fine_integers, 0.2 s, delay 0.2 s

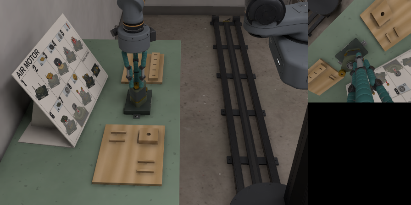R 592 15 112, 0 0 -100, -5 100 0, 22. Base. Camera 457 1156 874, 5 -80 -60, -100 -5 -2
59193,1542,11184,-749,31393,-22,2197,0,0,0

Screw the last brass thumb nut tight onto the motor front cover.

59194,1541,11084,-8568,30206,-23,3697,-3,-2,0
